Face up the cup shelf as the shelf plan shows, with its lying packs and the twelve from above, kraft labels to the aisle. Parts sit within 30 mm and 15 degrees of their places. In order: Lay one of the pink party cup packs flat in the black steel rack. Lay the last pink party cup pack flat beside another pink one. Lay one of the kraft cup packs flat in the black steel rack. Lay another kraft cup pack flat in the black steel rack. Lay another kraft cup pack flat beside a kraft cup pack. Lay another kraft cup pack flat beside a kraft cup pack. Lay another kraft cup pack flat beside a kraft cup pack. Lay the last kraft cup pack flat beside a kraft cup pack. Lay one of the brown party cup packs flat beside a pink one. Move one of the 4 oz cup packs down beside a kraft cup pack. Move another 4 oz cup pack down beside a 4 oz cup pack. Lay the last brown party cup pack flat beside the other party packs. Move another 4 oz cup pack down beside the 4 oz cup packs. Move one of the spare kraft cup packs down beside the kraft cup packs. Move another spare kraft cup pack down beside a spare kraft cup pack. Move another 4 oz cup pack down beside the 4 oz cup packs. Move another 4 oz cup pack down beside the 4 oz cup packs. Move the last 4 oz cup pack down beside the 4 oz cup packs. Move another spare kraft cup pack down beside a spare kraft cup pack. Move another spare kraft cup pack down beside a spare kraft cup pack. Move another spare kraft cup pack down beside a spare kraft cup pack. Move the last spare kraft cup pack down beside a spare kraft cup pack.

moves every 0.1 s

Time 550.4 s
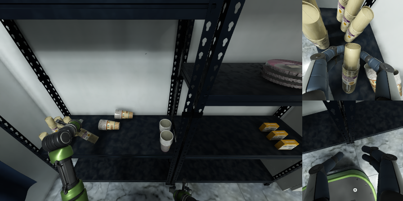C538 R544712301512585552598497482044t500469645i512530646m488531646e559647185 L385643360454573551544468584035t500525645i512474646m488472647e435661258 E500538

L495486508510512519500
L497487508510512519500
L498487509510512519500
L498489509510513518500
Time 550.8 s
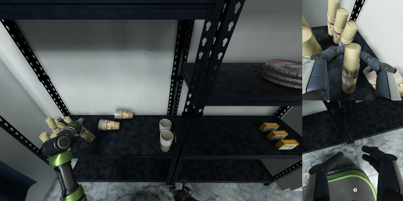C538 R544712301512585552598497482044t500469645i512530646m488531646e559647185 L384639363448555566562471573035t500525645i512474646m488472647e437662253 E500538

L499490510510513518500
L500491511511513519500
L501493511511512519500
L501494511511512519500
